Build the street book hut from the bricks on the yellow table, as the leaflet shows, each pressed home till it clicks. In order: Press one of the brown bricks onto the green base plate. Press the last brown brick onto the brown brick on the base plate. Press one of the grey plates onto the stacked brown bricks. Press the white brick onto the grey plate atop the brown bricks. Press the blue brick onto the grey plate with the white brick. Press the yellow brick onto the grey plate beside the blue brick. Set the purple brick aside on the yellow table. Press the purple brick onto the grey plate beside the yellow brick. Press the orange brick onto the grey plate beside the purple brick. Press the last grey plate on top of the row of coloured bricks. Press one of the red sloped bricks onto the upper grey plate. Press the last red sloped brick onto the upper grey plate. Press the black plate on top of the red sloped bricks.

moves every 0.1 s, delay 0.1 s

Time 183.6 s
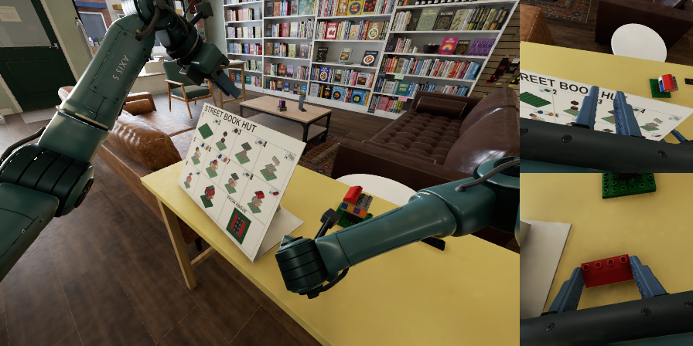C533 R533612330531572562590499456063e586547304 L484531383551571549569500428022e427546311

R511472508499487500500
R513477509499484500500
R514481510500483500500e535482476
R515483510500483500500e536484472
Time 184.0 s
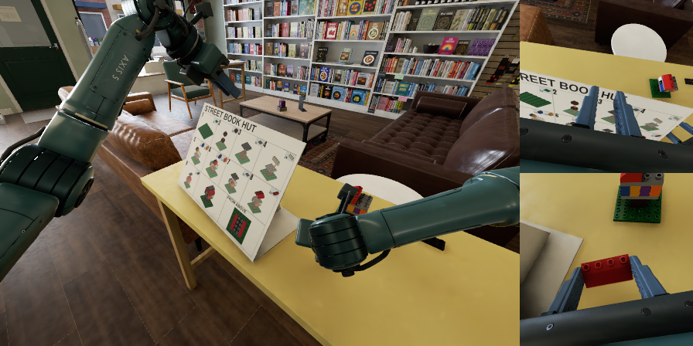C533 R539601333518573566597498475063e599539298 L484531383551571549569500428022e427546311

R515484510500482500500e537489468
R516485510500482500500e536494465
R517485510500483500500e533497464
R517486510499483500500e527497465
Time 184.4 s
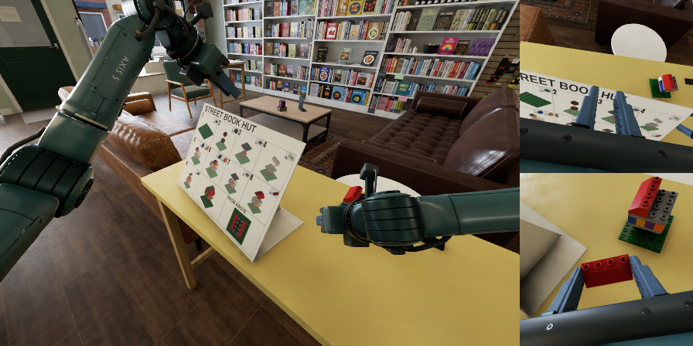C533 R546594338500573568600499502063e614534284 L484531383551571549569500428022e427546311

R517487510499483500500
R518487510500482500500
R519488510500482500500
R519489510500482500500
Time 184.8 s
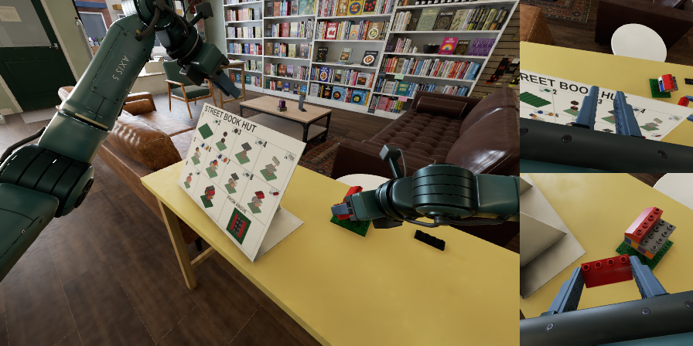C533 R554588342481574565596499529063e626533268 L484531383551571549569500428022e427546311

R520491511501482499500
R521492511501482499500
R521494511500483500500
R521496512500483500500
